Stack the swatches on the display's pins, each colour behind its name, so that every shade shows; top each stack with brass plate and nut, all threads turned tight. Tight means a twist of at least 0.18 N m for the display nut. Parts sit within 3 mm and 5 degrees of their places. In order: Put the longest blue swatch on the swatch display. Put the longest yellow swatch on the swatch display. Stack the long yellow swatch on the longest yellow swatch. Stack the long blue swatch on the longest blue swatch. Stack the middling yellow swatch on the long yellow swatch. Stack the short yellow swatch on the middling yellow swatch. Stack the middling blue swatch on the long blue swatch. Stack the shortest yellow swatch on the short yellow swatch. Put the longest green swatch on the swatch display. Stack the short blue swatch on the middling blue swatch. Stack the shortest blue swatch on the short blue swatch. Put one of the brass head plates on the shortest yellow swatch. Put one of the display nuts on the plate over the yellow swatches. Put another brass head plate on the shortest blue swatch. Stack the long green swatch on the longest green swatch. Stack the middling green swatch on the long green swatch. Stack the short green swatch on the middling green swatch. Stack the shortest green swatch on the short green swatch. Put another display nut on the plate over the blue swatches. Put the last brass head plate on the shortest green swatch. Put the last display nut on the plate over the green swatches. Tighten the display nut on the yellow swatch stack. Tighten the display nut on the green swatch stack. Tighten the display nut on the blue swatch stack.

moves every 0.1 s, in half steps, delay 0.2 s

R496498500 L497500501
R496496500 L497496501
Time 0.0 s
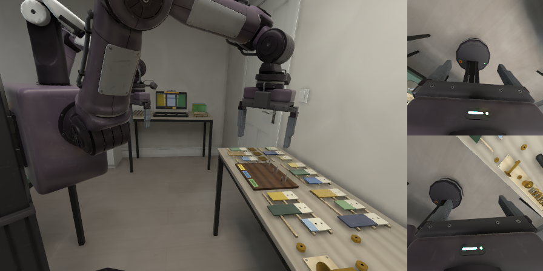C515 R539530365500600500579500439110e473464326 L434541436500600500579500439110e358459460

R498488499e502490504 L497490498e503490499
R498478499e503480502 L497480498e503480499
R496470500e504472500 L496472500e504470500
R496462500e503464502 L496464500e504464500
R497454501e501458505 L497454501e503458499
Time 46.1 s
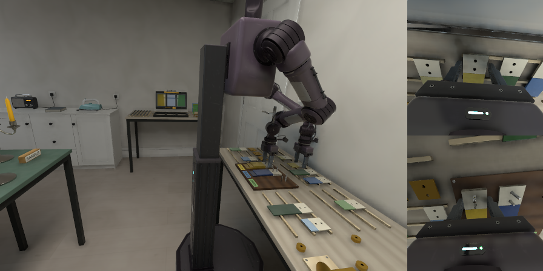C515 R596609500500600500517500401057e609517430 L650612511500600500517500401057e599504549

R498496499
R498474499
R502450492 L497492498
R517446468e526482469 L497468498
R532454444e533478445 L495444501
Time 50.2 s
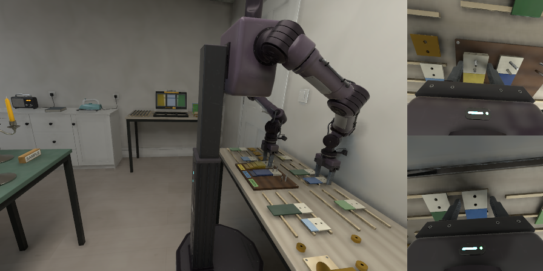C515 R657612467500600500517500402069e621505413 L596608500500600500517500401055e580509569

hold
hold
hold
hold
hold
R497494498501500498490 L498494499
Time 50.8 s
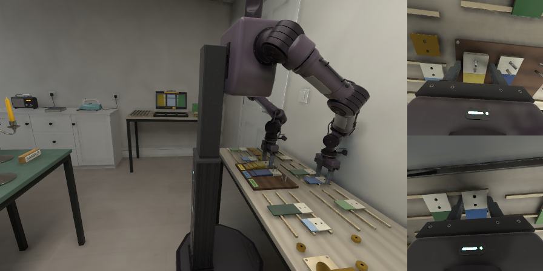C515 R657612467500600500517500402055e621505413 L596608500500600500518500402069e580509569

R497472498501500498490 L501472503
R493446500 L509450508
R476434504 L531452526
R453438509e509482473 L554464547e510462525
R426462514499500502500 L570480562
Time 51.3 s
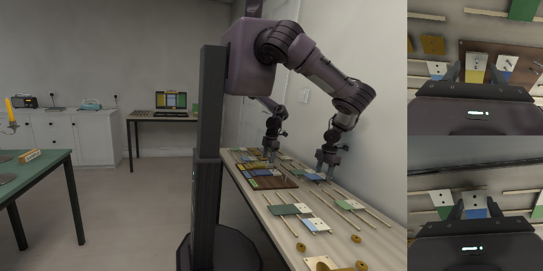C515 R656604467501600500517500401055e622503409 L598601502500600500518500402069e580507570

R404488519 L577494566
R396500521 L577500566
R393500522 L577498566
R394502520 L578498564501502498500
R396502521e487520513 L578500564e518480497
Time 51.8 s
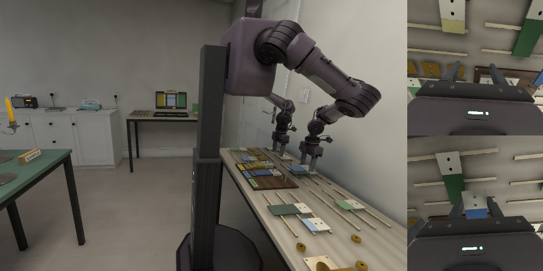C515 R634598472500600500517500401055e621504403 L618598519499600500518500402069e581499576

R396502521 L576506563e524484491
R399502520 L570514559
R412502517 L544530539
R434500512 L522540518
R464502506 L505530503
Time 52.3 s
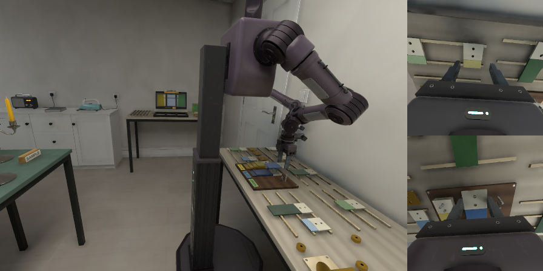C515 R606599478500600500517500401055e616511406 L639600536500600500517500401069e585495575

R488506500
hold
hold
hold
hold
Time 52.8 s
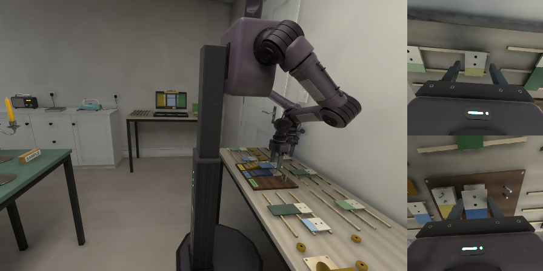C515 R599600479500600500517500401055e614514409 L640605537500600500517500401069e587498573

hold
L497498498
hold
L498498496
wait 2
R499502497 L498512499
R498506499 L499526497
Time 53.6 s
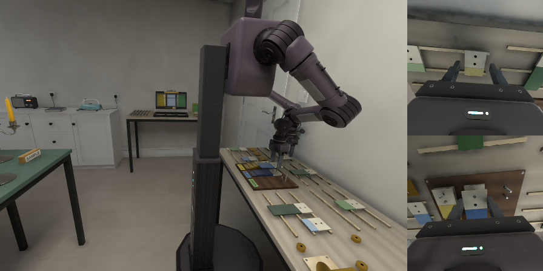C515 R599600479500600500517500401055e614514409 L640605537500600500517500401069e587498573

R498510499 L499528497
R498512499 L499520497
R499524497 L498512499
R498534496 L498506499
R497532498
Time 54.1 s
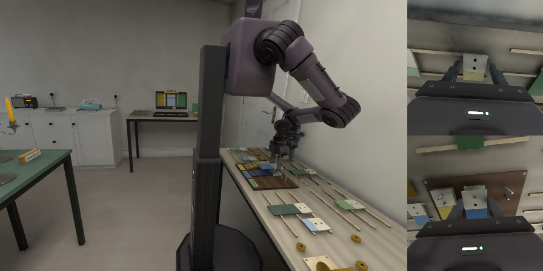C515 R600602479500600500517500401055e614515409 L640611537500600500517500401069e587500570

R498524499
hold
R498502499
L498498499
R499500497500500500514 L498498499500500500475
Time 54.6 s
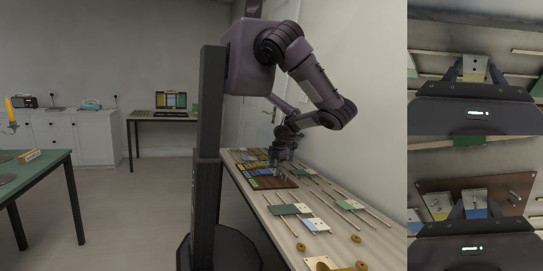C515 R599609479500600500517500401055e612517409 L640612537500600500517500401069e587501570

hold
hold
hold
hold
hold
R497484498e507490500 L498484499500500500490
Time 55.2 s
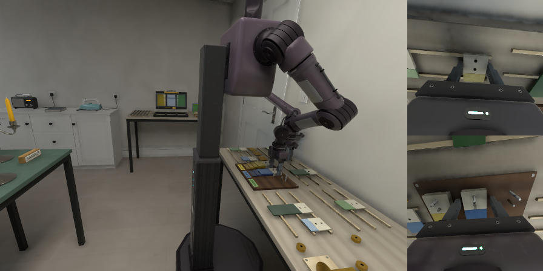C515 R600609479500600500517500401069e612517409 L640612537500600500517500401055e587501570

R498456496e514484497 L498458499500500500490
R503444476 L489438491
R509450442 L471434478
R514468412 L453448462
R512486395 L434474443e488496512
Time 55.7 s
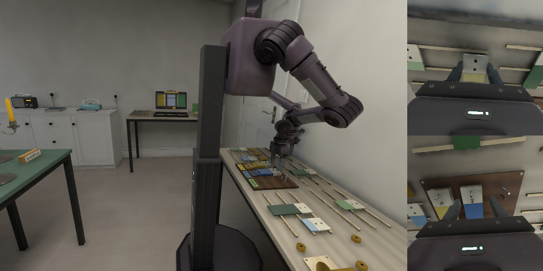C515 R600600476500600500517500402069e614514407 L639603536500600500517500401055e586498573

R509498389 L421494433e491508504
R507500389 L418500431e490516496
R501500391 L417502433e493520493
R498500391 L419502434
R494500391500502500500e454444406 L419502434
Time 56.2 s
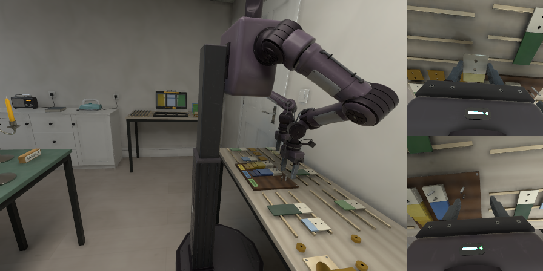C515 R603597447500600500517500401069e611505379 L620598520500600500517500401055e582497577

R494500391e449438415 L420502432
R496504392e443438425 L426502441
R495508396 L442500453
R496522418 L462502470
R497542451 L481506489
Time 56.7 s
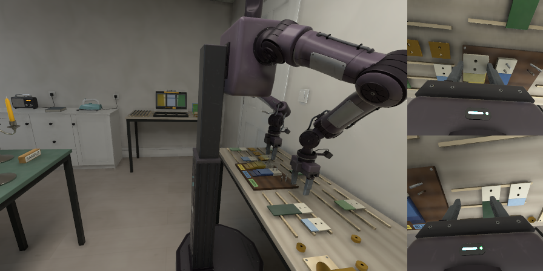C515 R602598417500600500516500401069e597490354 L599598503500600500517500401055e581505572

R496540479 L496506500
R499518497
hold
R497498501
hold
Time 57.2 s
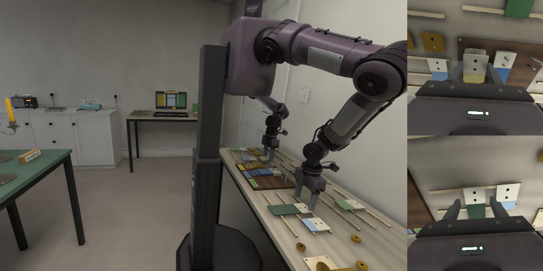C515 R602606407500600500516500401069e591486350 L596599500500600500517500401055e581507570

hold
L499500502
R498498503 L500500504
hold
R498498503
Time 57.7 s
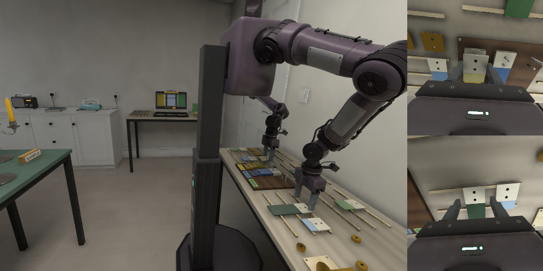C515 R602605407500600500516500401069e591486349 L596599500500600500517500401055e581507570

hold
hold
R497514501 L499504502
R497528501500498500500 L499508502
R497528501 L497510501
R499520502 L497512501
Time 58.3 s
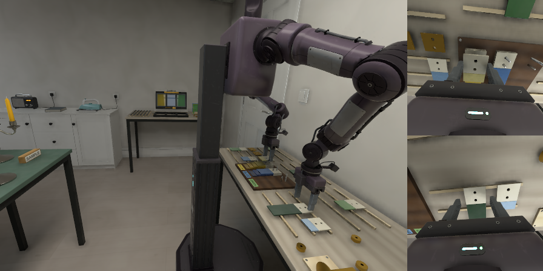C515 R602607407500600500516500401069e591487350 L596600500500600500517500401055e581507570

R497514501 L497518501
R496506502 L499524502
R497502501 L499520502
L499514502
L497508501
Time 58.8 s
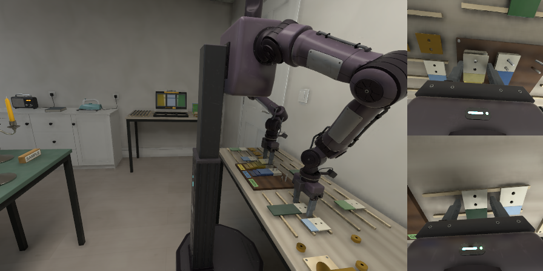C515 R601612408500600500517500401069e592490352 L596604500500600500517500401055e580509569

hold
hold
R499498502500500500475 L496500502500500500514
hold
hold
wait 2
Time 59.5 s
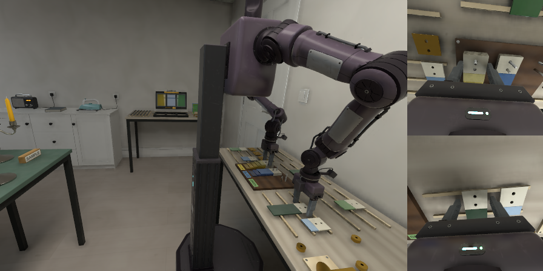C515 R602612408500600500517500401069e592490352 L596606500500600500517500401055e580509569

hold
hold
L500500500
R497494501 L499496502
R497470501 L497476505
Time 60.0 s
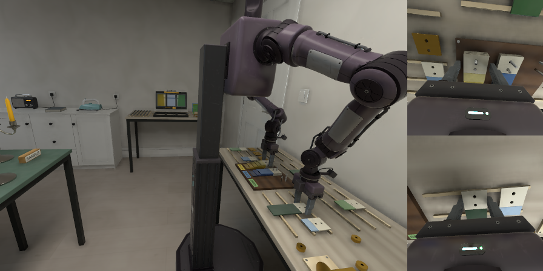C515 R602612408500600500517500401055e592490352 L595607500500600500517500401069e580509569

R500444504 L493458512
R499434528 L479458534e487472537
R499440556 L465468558e470462557
R499464586e548530536 L456482576
R501488606e565554566 L454496582
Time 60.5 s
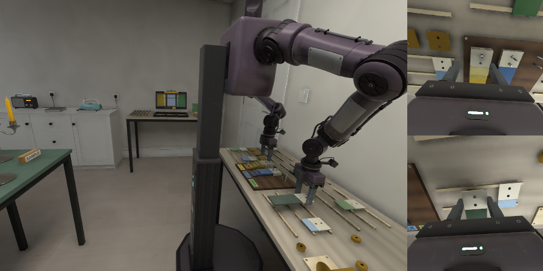C515 R602601411500600500517500401055e591486350 L593599505500600500517500401069e578506573

R501500613e567564583 L456510581
R502502611e559562592 L458522568
R501502610e550556598 L471534543
R499502605e542548600 L486538519
R499502591 L494526506
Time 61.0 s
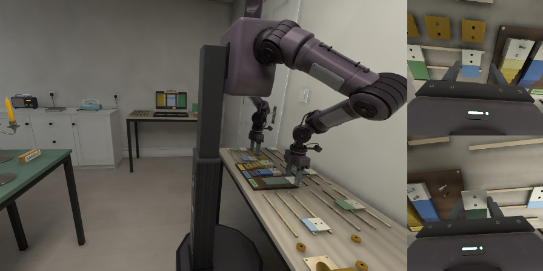C515 R603598440500600500517500402055e606500367 L581601526500600500517500401069e562495589

R501502568
R499504537
R498506511501500498500
hold
hold
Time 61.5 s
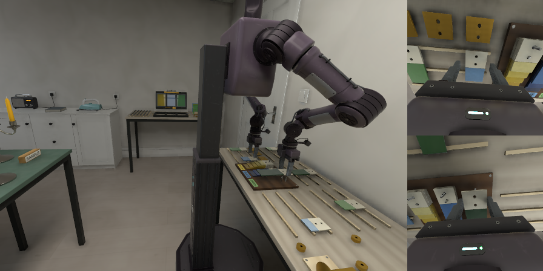C515 R603599459500600500517500401055e613509388 L581606527500600500517500401069e560495589

hold
hold
hold
hold
R498500496 L499500497
R499500495
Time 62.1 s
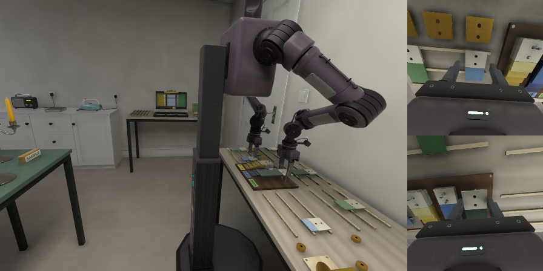C515 R603600459500600500517500401055e613509388 L581605527500600500517500401069e560495589

L498498496
hold
hold
hold
R498502499 L500514500
R498504499 L501528498
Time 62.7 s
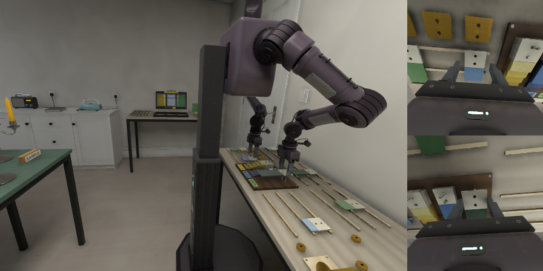C515 R603600458500600500517500401055e613509387 L581605527500600500517500401069e560496589

R498508499 L501528498
R498514499 L498520499
R498530499 L498512499
R498546499 L498506499
R498544499 L498502499
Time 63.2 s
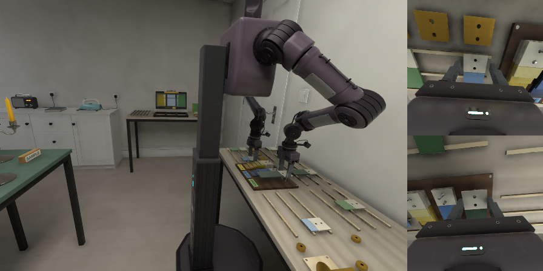C515 R603602458500600500517500401055e612510387 L581611527500600500517500401069e561498588

R498532499
R500514500
hold
R498500499
R498500499500500500514 L498500499500500500475
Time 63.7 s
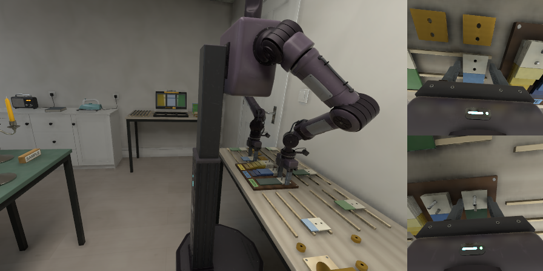C515 R603611458500600500517500402055e610512389 L581612527500600500517500401069e561499587

hold
L498498499
hold
hold
hold
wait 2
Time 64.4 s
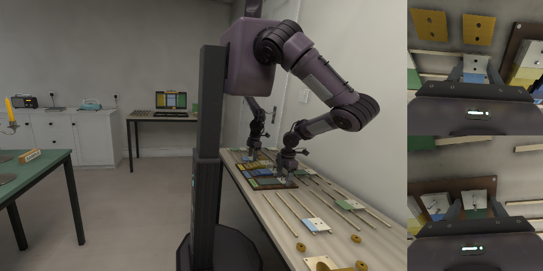C515 R603611458500600500517500402069e610512389 L581612527500600500517500401055e561499587

R498484499e507492500 L498484499500500500490
R499456497e512484496 L498456499
R500438481e509476477 L506436487
R500438453e503468453 L520434463
R502454424e491460427 L534450436
R503478399e472454408 L546478413
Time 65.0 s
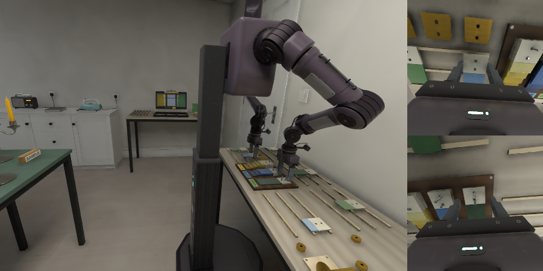C515 R603603457500600500517500402069e612509386 L582604526500600500517500401055e561496589

R504496385e457446401 L550494399
R503502384e450442406 L545500396
R502500386e444438415 L536502395
R499498390 L530502394
R501498391 L522502403
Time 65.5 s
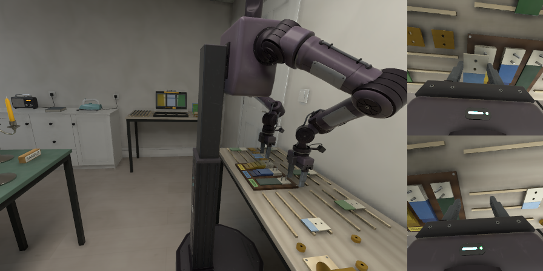C515 R604597431500600500517500401069e603496362 L594598503500600500517500401055e579506573

R500500388 L513502421
R502502389 L506504448e523508451
R502506393 L502506478
R502520417 L501506498
R500540451
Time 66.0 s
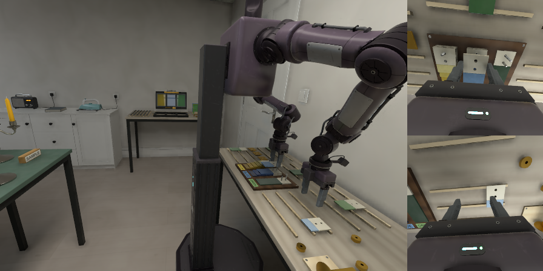C515 R605598399500600500517500402069e585479345 L599599479500600501517501401055e590513551

R499540478
R500520493
hold
hold
hold
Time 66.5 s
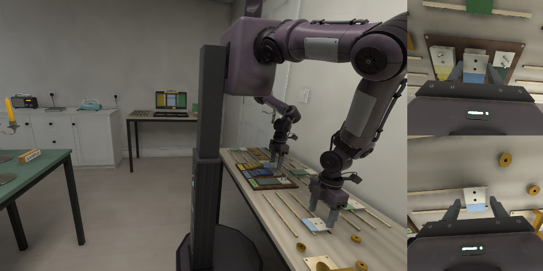C515 R606605386500600500517500402069e582477343 L600600479500600500517500401055e590513551

hold
hold
R497498505 L497498505
hold
hold
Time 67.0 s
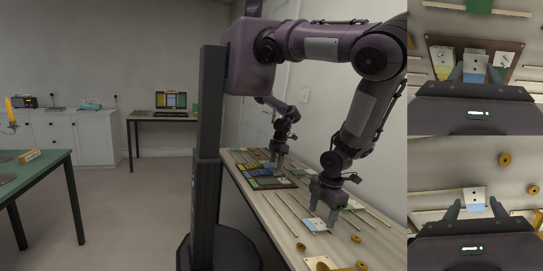C515 R605605386500600500517500402069e582477343 L599600479500600500517500401055e590513551

L497500501
hold
R497502501
R497514501 L499502502
R497526501 L499506502
R499528502 L499510502
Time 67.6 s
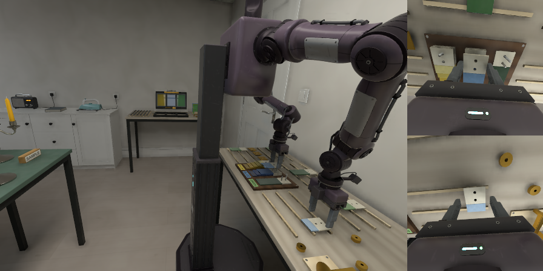C515 R605606386500600500517500402069e582477343 L599600479500600500517500401055e590513551

R499522502 L497512501
R497512501 L497520501
R497506501 L499528502
L499526502
L499518502
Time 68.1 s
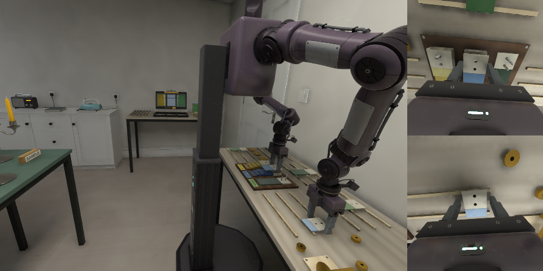C515 R605612386500600500517500402069e585481345 L599604479500600500517500401055e589514551

L497510501498498499500
hold
hold
R499498502500500500475 L496502502500500500514
hold
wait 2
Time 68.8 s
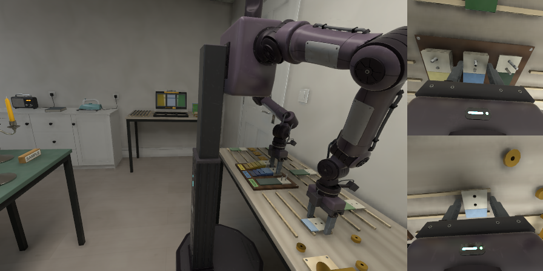C515 R605612386500600500517500402069e585482345 L599608479500600500518500402055e588515550

hold
hold
R497494501500500500490 L499494502
R497472501500500500490 L498472503
R499446506 L497450512
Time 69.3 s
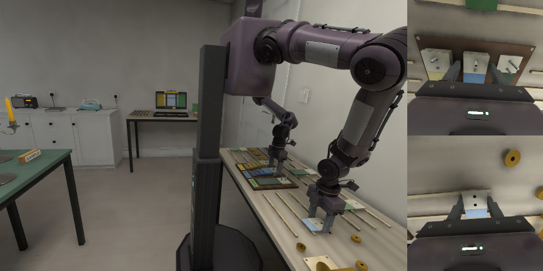C515 R605612386500600500517500402055e585482345 L599608479500600500517500402069e588515550

R498434522 L495450544
R495438546 L491464576500498500500e486468569
R495460577 L490482597
R494484597e549538527 L488494605500498500500
R496496606 L488500605500498500500
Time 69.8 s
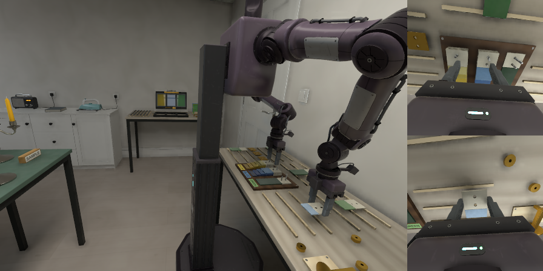C515 R605598393500600500517500401055e582476343 L598598491500600500518500402069e587510560

R498498604 L489500603500498500500
R495500605 L489500603500496500500
R493500604 L486500604
R495498605e561558577 L488500605500498500500e441448555
R495498605e559554588 L489500603500498500500e444446546
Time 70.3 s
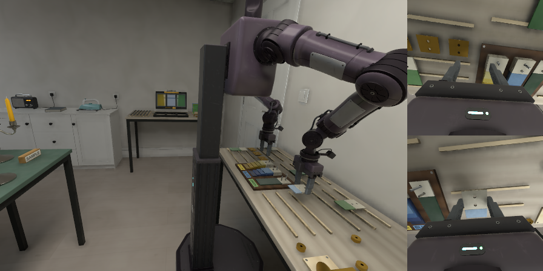C515 R604598422500600500517500402055e596489354 L596598520500600500521500402069e571500582

R495500605e550552594 L489500603500496500500
R492500605e541550598 L487500602
R490500604e534544602 L489498603501498498500
R489500603 L490500601501496498500
R485502601 L487506598
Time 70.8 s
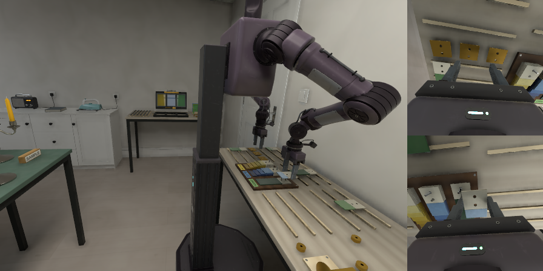C515 R603598451500600500517500402055e611504377 L593598548500600500523500403069e554486595

R483504597 L488516589500498500500
R485504582 L492532559
R487502560 L496544526
R493504531 L499530506
R498506508
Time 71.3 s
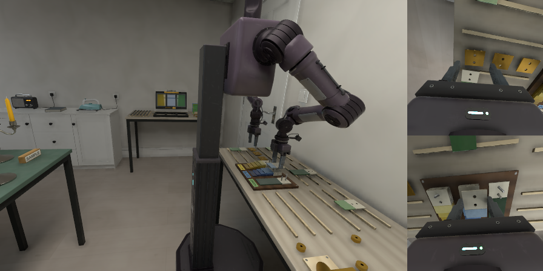C515 R600599477500600500517500402055e614513404 L591603571500600499525499403069e545479598

R498504496
hold
hold
hold
hold
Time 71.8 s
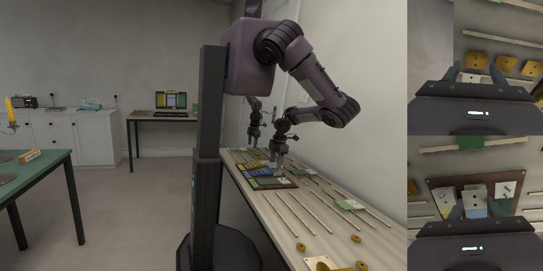C515 R599600480500600500517500402055e614515408 L591606571500600500525500403069e546481597

hold
R500500496 L499498495
L500496493
R499500495
hold
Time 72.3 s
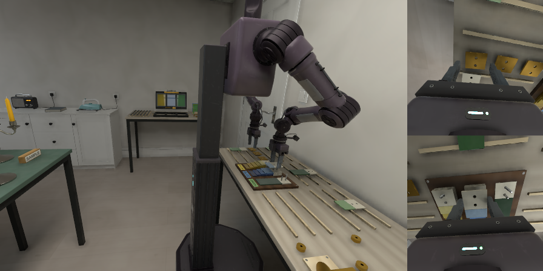C515 R599600480500600500517500402055e614515408 L591606571500600500525500403069e546481597

hold
R498500499 L501514498
R498504499 L501526498500502500500
R499508497 L499526497
R499512497e502498504 L498520499
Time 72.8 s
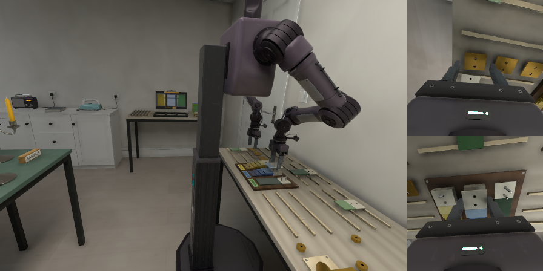C515 R599600479500600500517500402055e614515408 L591608571500600499525499403069e547482597

R498518496e501498505 L498512499
R498522499 L498504499
R498520499
R498514499
R498506499
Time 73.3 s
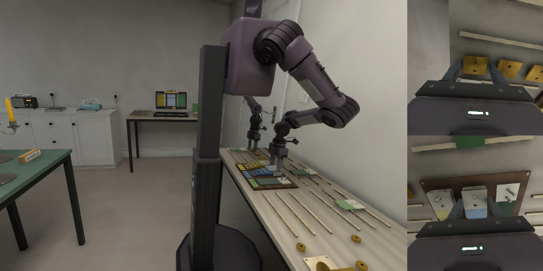C515 R599605479500600500517500402055e613515408 L591612571500600500524499403069e549485596

hold
R499500497500500500514 L499500497500500500475
hold
L498498499
hold
hold
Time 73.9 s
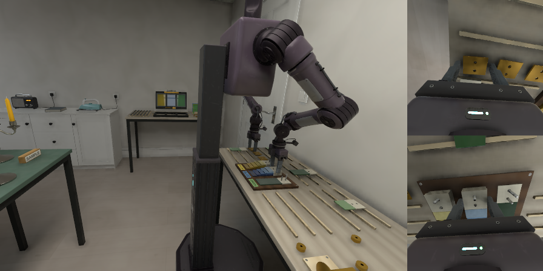C515 R599606479500600500517500402055e613515409 L591612571500600499524499403069e549485596

L499498497
R497494498 L499494497500500500490
R498470496 L499470497502500501490
R499444490 L499446495
R506442459500502500500 L500434477501500498500
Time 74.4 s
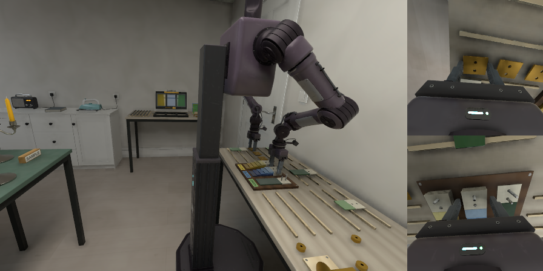C515 R599606479500600500517500402069e613515409 L591612571500600499524499403055e549485596

R513456426500508500500 L501436452500502500500
R511476401500518500500 L505460423500504500500
R507492389500528500500e483472394 L507486401e544524489
R497500386500532500500e473468390 L507498392500502500500
R487500387500532500473e461464392 L509500393500504500500
